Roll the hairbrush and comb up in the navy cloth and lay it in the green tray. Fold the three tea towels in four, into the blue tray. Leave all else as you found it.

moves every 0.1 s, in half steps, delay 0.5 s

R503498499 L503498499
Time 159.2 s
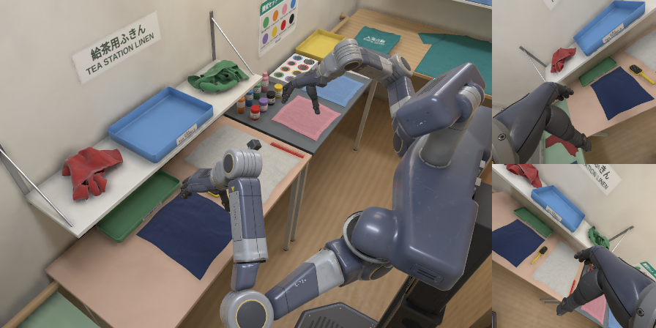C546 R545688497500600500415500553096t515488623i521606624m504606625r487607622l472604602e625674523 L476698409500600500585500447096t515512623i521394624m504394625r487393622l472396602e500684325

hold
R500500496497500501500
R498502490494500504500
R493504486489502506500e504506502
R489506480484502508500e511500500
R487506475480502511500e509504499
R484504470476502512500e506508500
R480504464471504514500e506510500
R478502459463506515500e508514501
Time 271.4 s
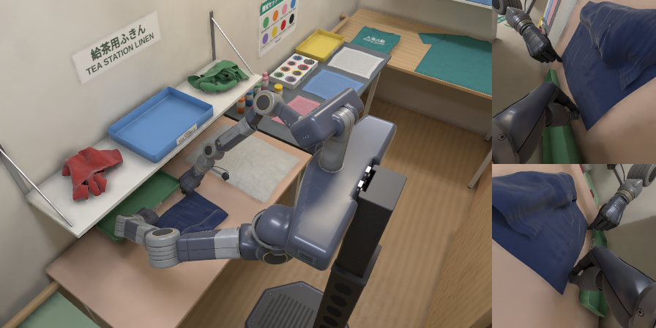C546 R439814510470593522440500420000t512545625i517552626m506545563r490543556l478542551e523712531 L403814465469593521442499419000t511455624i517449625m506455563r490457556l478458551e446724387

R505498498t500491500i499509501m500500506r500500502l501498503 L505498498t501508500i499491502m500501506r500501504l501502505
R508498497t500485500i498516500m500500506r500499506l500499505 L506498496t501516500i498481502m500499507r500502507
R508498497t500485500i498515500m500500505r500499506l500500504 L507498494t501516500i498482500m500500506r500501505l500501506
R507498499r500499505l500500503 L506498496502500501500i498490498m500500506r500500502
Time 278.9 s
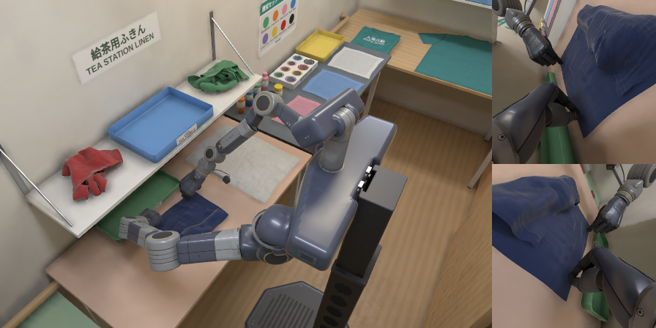C546 R440815507470593523440500420000t512544624i522548625m507544567r490541559l479540554e522713530 L407816465469593522441500419000t511456625i517450625m507456565r490459558l479460552e446725385

Rt507496501i500505502m500500502r500500501l501499501 Lr500499499
Rt507501499i500504502m500499500r500499500l501500500
Rt506496501i500507503m500499500r500500501
Rt506494502i500508503m500499503r500499503l500500502
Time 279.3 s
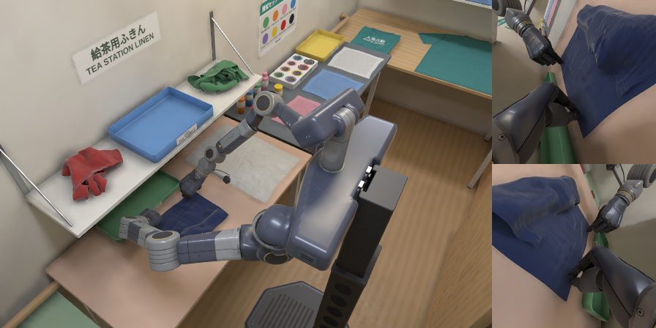C546 R440816507470593523440500420000t508546623i517546624m507544566r490542559l478541554e522713530 L407816465469593522441500419000t511456625i517450625m507455563r490458556l478459551e446725385

Rm500499505r500499505l500499504
Rm500499506r500499505l500499504
Rt504495501i500507502m500500504r500499504l500499503
Rm500500503
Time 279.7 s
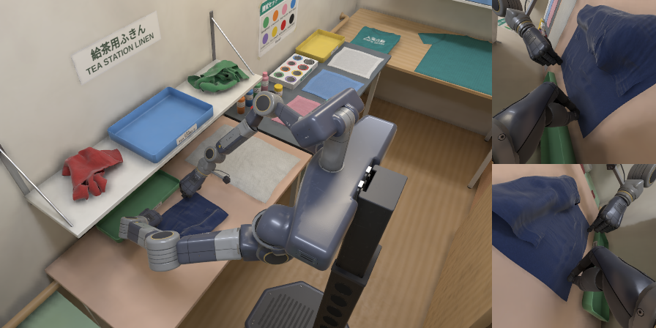C546 R440816507470593523440500420000t508548622i519544623m506545566r490542559l479541553e522713530 L407816465469593522441500419000t511456625i517450625m507455563r490457556l478458551e446725385

Ri501508502l501500502
Rt504497501i501507502
R502496501t504498501l501500500 L503496499
R502486501m500500499r500500499l500500499 L503486499
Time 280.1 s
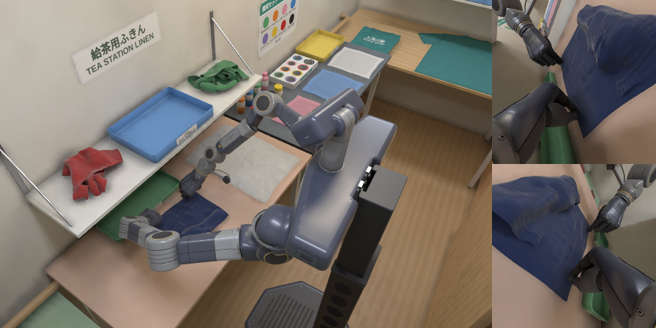C546 R440816507470593523440500420000t508547622i519545624m506543572r490541564l478540557e522713530 L407816465469593522441500419000t511456625i517450625m507455563r490457556l478458551e446725385

R504478500t503498501 L502478501
Ri501507503
Rm500500499 L503494499
L503498499498500499500t504500499i500499500m500501503r500501503l501501503
Rt503500500i501503501m500500499r500501499l500500499 Lt504501499m500502506r500502506l501502505
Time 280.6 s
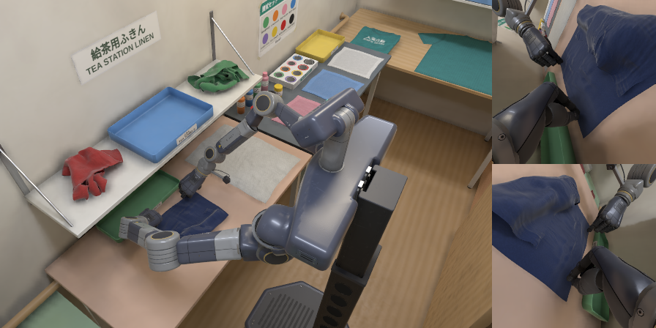C546 R440815507470593523440500420000t509546622i520543623m506543574r490540566l479539559e522712530 L407815465470593522441500419000t511456625i517450625m507455563r490457556l478458551e446724385

Rm500500498r500501498l500500498 Lt503499499i501501500m500502507r500502507l501502506
R503498499m500500497r500501498l500500498 Lt502495498i501505499r500501504l500501503
Rr500501498l500501498 Lm500500501r500500501
R501496498m500500498r500500498 Lm500499499r500500499l500499499
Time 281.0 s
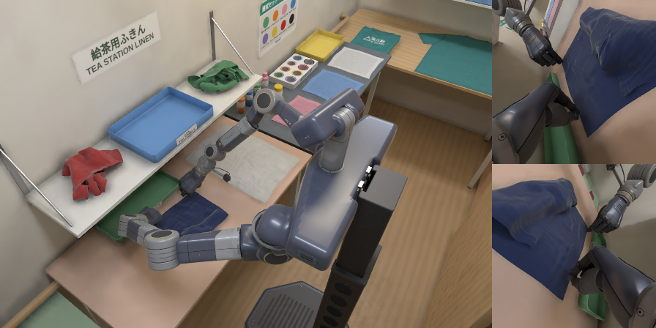C546 R440813507470593523440500420000t509546622i520546624m506543572r490540565l479539559e523710530 L407813465470593522441500419000t511456625i517450625m507455563r490457556l478458551e446723385

Lr500499498
Rr500500499l501500499 L503498499m500500499
Lm500500499
hold
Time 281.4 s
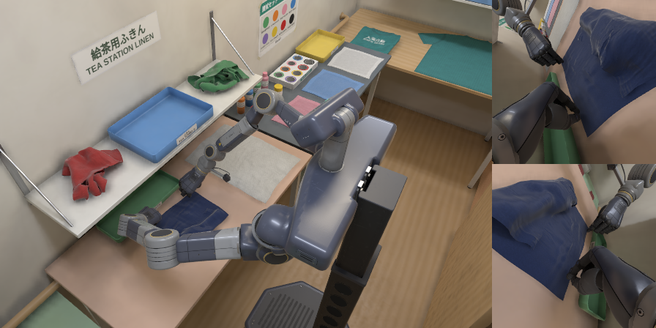C546 R440813507470593523440500420000t509547621i521547624m506543569r490541562l478540556e523710530 L407813465470593522441500419000t513459624i517448626m507457570r490459563l479461556e446722385

hold
R503498499 L504496500t501496498i501504499
Re500504500 Le499504502
R503496499e501504498 Le500506500
Re502504496 Le500508500
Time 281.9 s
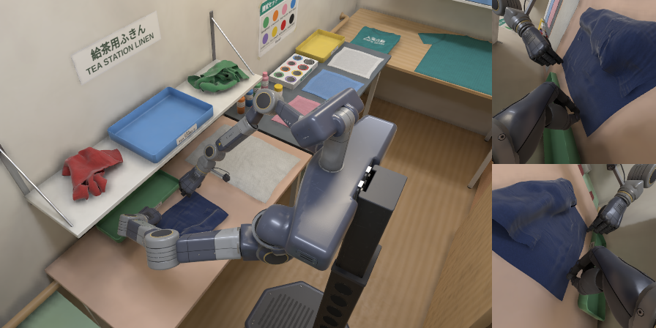C546 R440813507470593523440500420000t509547621i521547624m506543568r490541561l479540555e523710530 L407813465470593522441500419000t513459624i517448626m507456568r490458561l478460555e446722385

Re502504496 Le501510498
Re502504494 Le501510498
Re503506493 Li500502499e501512498
Re503508493 Le502514496
Re503508493 L502496501i501502499e501514498
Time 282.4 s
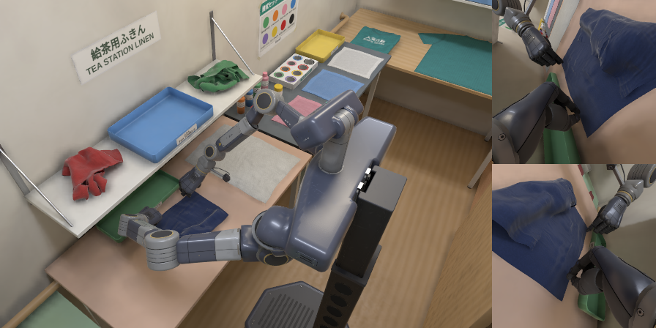C546 R440813506470593523440500420000t509547621i521547624m506543568r490541561l479540555e523710530 L407813465470593522441500419000t513459624i518449626m507456568r490458561l478460555e445723384

Re503508493 Lt501497499i500499500m500500501r500501501e503514499
Re504510491 Lm500500502r500501502l501501501e503514499
R503500499e504510491 Lm500500502e503514499
Re503510493 Lm500500502l500501501e502512501
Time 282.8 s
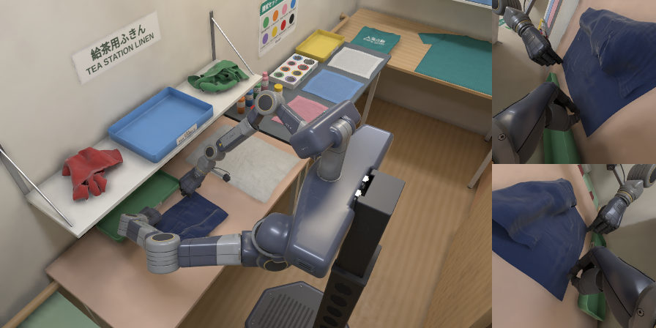C546 R440813506470593523440500420000t509547621i521547624m506543568r490541561l479540555e524711529 L407813465470593522441500419000t513460624i518450625m507456568r490458561l478460555e446725383

Re502508496 L503500499i500498500l500500501e502510501
hold
Re499506497 Lr500500501e498506504
hold
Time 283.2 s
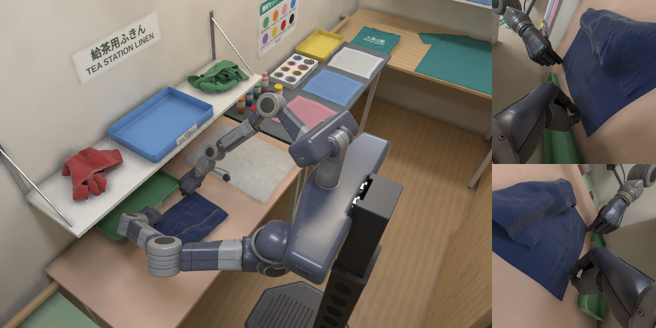C546 R440813506470593523440500420000t509547621i521547624m506543568r490541561l479540555e526712527 L407813465470593522441500419000t513461624i518451625m507456570r490459562l479460556e446727382

hold
L502498501
Lt501497498
hold
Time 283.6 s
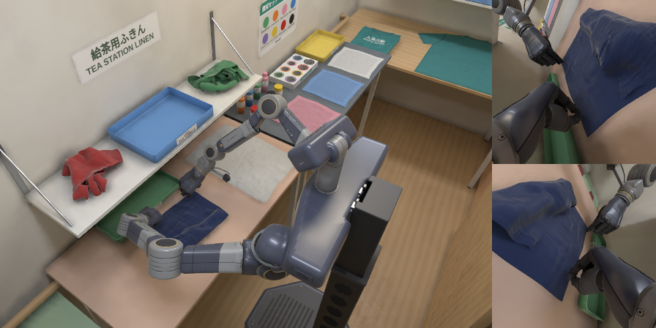C546 R440813506470593523440500420000t509547621i521547624m506543568r490541561l479540555e526713527 L407813465470593522441500419000t513461624i518451625m507456571r490459563l479461557e447728381

Lt501496498
Lt501495499i500499500m500500499r500500499l500500499
Lm500500498r500500498
Re507518516 Lm500500498l500499498
Re512526524 Lr499499498
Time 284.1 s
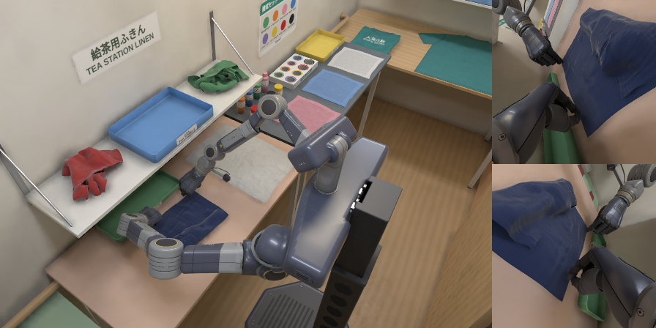C546 R440813506470593523440500420000t509547621i521547624m506543568r490541561l479540555e526713527 L407813465470593522441500419000t513461623i518451625m507456571r490459564l479461557e447728382

Re511524522 Lm500500499
Re509522519
Re509524519 Lt501496498i501499500
Re509526519
Re511528520
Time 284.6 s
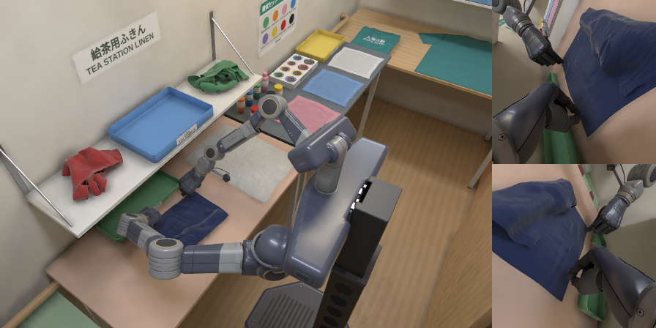C546 R440813506470593523440500420000t509547621i521547624m506543568r490541561l479540555e528715530 L407813465470593522441500419000t513461624i518451625m507456569r490459561l478460555e447728381

Re511532520
hold
Re505518509
hold
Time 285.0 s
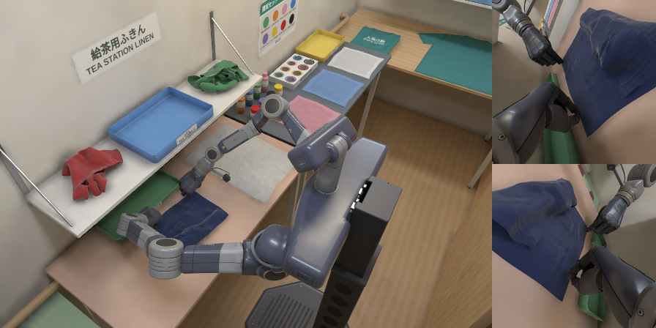C546 R440813506470593523440500420000t509547621i521547624m506543568r490541561l479540555e530719534 L407813465470593522441500419000t513461623i519451625m507456569r490459561l478459555e447728382

hold
Rt502499501
Li500498500
R502500501498500499500t502497501i501503501 Lt501497499i500497500
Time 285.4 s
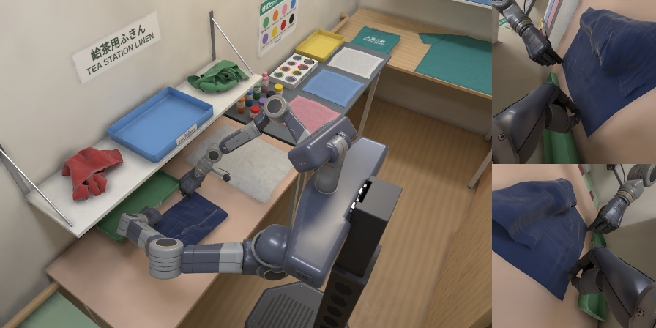C546 R440813506470593523440500420000t509547621i521547624m506543568r490541561l479540555e532724537 L407813465470593522441500419000t513461623i519451625m507456569r490459561l478459555e447728382

R503500503497500497500t501489502i500510503m500500502r500500502l500500502 L501498498497498497500t501505500i499490502m500500502r500500502l501500501
R502498505494500493500t502480502i499519503m500500505r500500503 L498498499495498491500t501515500i498480502m500500505l501502503
R500498506492500488500t502479501i497522501m500500505r500501503 L497498501492500488500t501518500i499481501m500500505r500499503l500501504
R501500507491500485500i497514499r500500502l500500502 L498500499491500485500t500513500i497481500r500500502l500501503e496522526
R502500505488500487500t501494500i497506499r500500502 L496500498491500485500t500505501i498492499r500500502
R500498504488500487500t502499500 L496500498490500487500i498498499
